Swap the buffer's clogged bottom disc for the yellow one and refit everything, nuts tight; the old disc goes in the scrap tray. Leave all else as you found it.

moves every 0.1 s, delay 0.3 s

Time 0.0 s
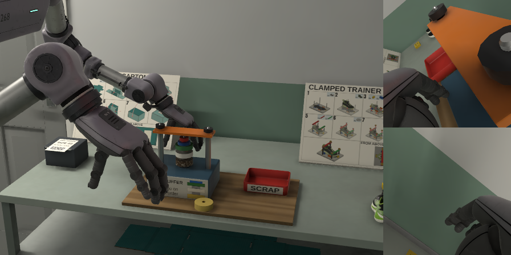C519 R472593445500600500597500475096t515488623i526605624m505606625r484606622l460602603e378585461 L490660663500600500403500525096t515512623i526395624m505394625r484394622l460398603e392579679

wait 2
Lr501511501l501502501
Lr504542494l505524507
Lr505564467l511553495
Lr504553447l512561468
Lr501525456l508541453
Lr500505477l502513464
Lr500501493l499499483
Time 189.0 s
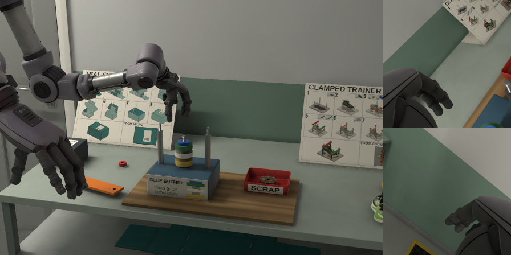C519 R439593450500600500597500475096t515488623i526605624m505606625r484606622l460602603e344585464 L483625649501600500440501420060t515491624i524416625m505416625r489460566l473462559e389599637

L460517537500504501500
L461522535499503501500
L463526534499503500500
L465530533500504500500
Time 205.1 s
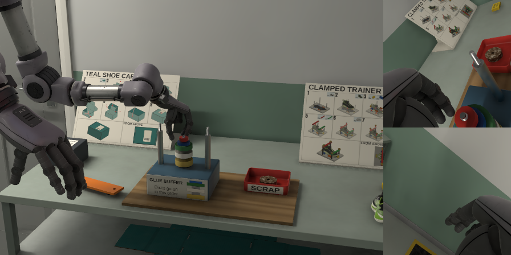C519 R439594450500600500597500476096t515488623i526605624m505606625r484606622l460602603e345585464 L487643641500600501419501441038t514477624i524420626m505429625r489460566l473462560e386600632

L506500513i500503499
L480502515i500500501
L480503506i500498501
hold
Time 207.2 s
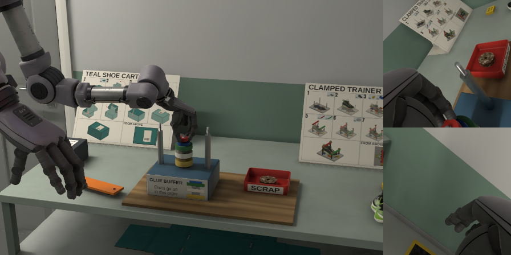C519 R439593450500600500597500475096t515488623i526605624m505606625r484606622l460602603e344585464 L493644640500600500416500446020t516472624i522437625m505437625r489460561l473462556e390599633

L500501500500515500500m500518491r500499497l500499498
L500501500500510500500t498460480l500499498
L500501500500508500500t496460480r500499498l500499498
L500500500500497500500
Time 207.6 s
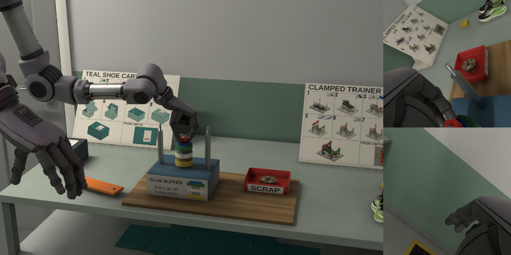C519 R439593450500600500597500475096t515488623i526605624m505606625r484606622l460602603e344585464 L493644641500600500405500468019t522472624i522437625m505439624r489460558l473461553e388599639

hold
Lt495460480r500498499l500499499
hold
hold
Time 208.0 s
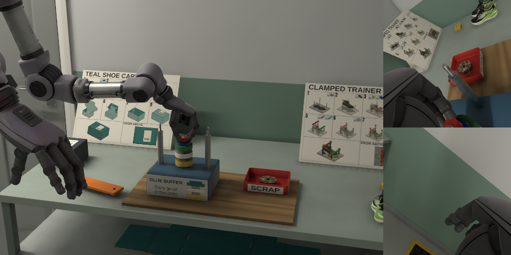C519 R439593450500600500597500475096t515488623i526605624m505606625r484606622l460602603e344585464 L493644641500600500405500468019t520472624i522437625m505439625r488459557l472460551e388599639

Lt497478493i499512496m500509496r500501500
Lt501500500i500501500m500501500l500501501
Lt500501500i500499500m500499500
hold
Lt499500500i500499500m500499500
L500500500500501500500i500499500m500499500
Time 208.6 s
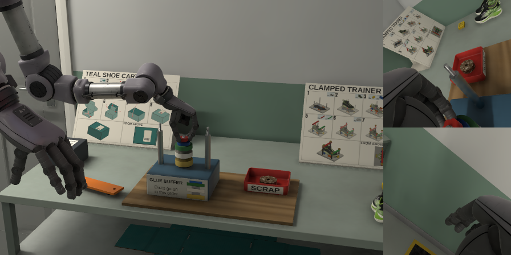C519 R439593450500600500597500475096t515488623i526605624m505606625r484606622l460602603e344585464 L493644641500600500405500467022t521474624i522436626m505438625r488458556l472460551e388599639

Lt499504500i500495500m500495500r500500501
Lt496506500i501492500m500490500r500501505l500501503
Lt494510500i501490500m500487500r500501506l500502505
Lt496510500i501490500m500488500r500500506l501502505
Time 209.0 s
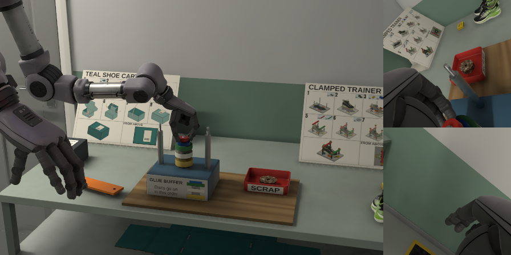C519 R439593450500600500597500475096t515488623i526605624m505606625r484606622l460602603e344585464 L493644641500600500405500469028t520476624i522432626m505434625r488458556l472460552e388599639

Lt498510500i501490500m500489500r500501505l500501505
Lt499507500i501491500m500492500r500501504
Lr500501503
hold
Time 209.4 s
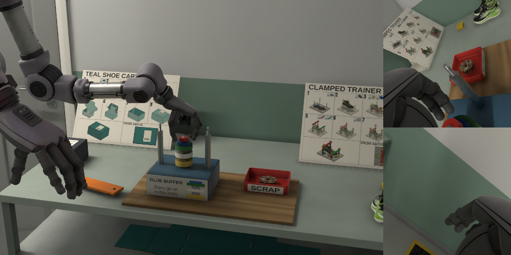C519 R439593450500600500597500475096t515488623i526605624m505606625r484606622l460602603e344585464 L493644641500600500405500469053t516488624i523420626m505419625r489459564l473463558e388599639

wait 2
L500495499
L500485499
L494474500500498500500
L484466502500495500500
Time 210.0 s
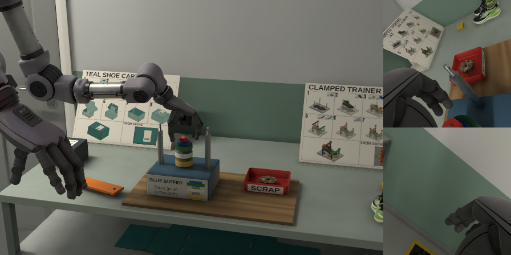C519 R439593450500600500597500475096t515488623i526605624m505606625r484606622l460602603e344585464 L493644641500600500405500469060t515491624i524416626m505416625r489460566l473462559e388599639

L469467502500492500500
L456471502500490500500
L446480503500489500500
L441487503500489501500
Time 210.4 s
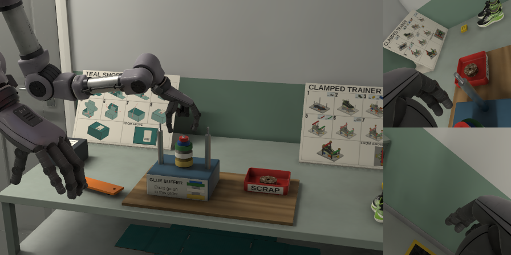C519 R439593450500600500597500475096t515488623i526605624m505606625r484606622l460602603e344585464 L486631641501600500407501463060t515491624i524415626m505416625r489460566l473462559e384600641

L441496503500489501500
L441503503500489501500
L442511503499490501500
L443519503499489501500
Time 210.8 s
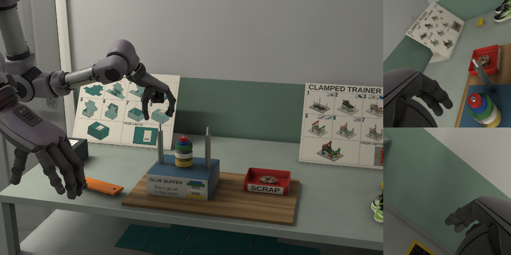C519 R439593450500600500597500475096t515488623i526605624m505606625r484606622l460602603e344585464 L466625642501600500413501451060t515491624i524415626m505416625r489460566l473462559e365601642

L448528503500489500500
L452536502500489500500
L459542502500490501500
L466547502500490501500
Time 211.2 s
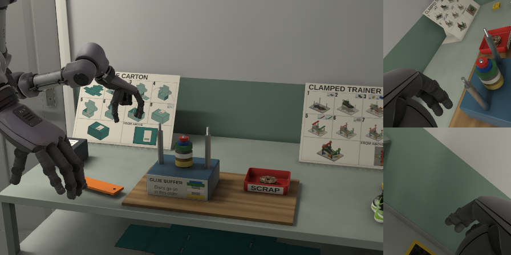C519 R439593450500600500597500475096t515488623i526605624m505606625r484606622l460602603e344585464 L440632643501600500423500436060t515491624i524415626m505416625r489460566l473462559e341597637

L473552501500489500500
L478556501500489500500
L485555501500490500500
L491554501500490500500
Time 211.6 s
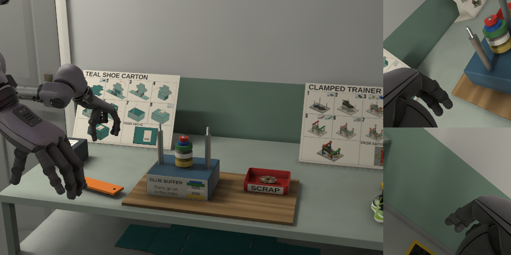C519 R439593450500600500597500475096t515488623i526605624m505606625r484606622l460602603e344585464 L427648643500600500432500427060t515491624i524415626m505416625r489460566l473462559e328592632

L494549500500491500500
L497539500500493500500
L499523500500496500500
L500510500
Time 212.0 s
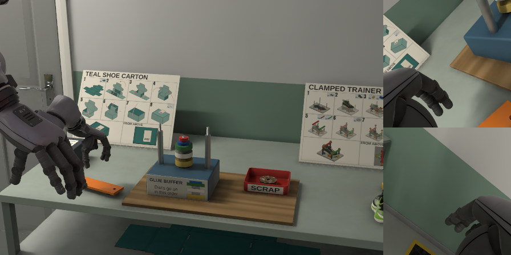C519 R439593450500600500597500475096t515488623i526605624m505606625r484606622l460602603e344585464 L421671644500600500444500417060t515491624i524415626m505416625r489460566l473462559e331594630

hold
hold
hold
L500503499500499500500
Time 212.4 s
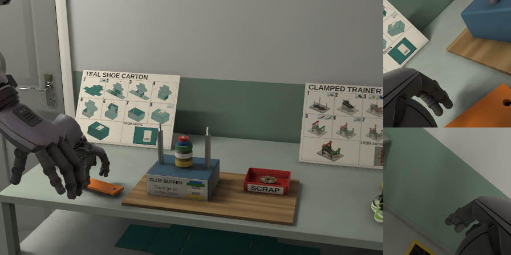C519 R439593450500600500597500475096t515488623i526605624m505606625r484606622l460602603e344585464 L420680644500600500448500415060t515491624i524415626m505416625r489460566l473462559e334596629

L501507497
L501509497500499500500
L500509498
L500509500
L500508500
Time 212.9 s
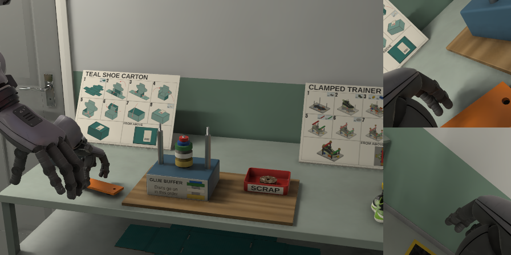C519 R439593450500600500597500475096t515488623i526605624m505606625r484606622l460602603e344585464 L420681643500600500449500414060t515491624i524415626m505416625r489460566l473462559e335596629

hold
L500501500
hold
hold
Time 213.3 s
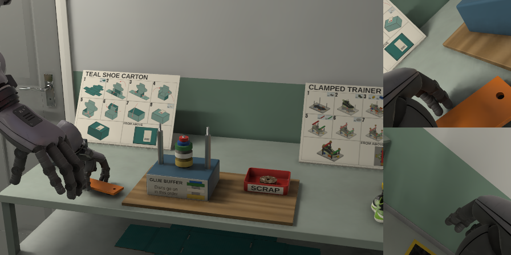C519 R439593450500600500597500475096t515488623i526605624m505606625r484606622l460602603e344585464 L420685643500600500449500414060t515491624i524415626m505416625r489460566l473462559e337597629

Lt500495500i500502499m500503500
Lt500494500i500504499m500505500
Lt500494500i500504500
Lt500495500i500505500m500505500
Lt500501500i500505500m500505500
Li500505500m500499500
